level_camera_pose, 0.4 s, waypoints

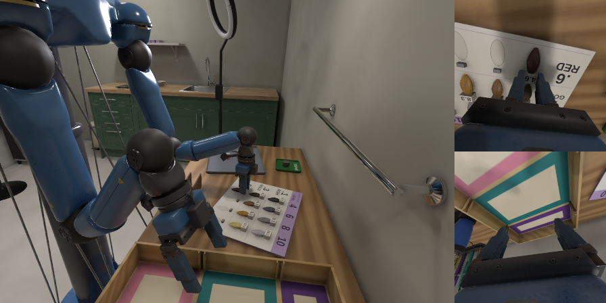R -31 351 308, 41 89 -18, 40 0 92, 94. L 80 507 803, 0 100 0, 42 0 91, 25. Base. Camera 540, 1 39 92, 100 -2 0
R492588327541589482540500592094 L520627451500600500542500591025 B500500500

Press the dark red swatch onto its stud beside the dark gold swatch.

L520626451500600500542500591041
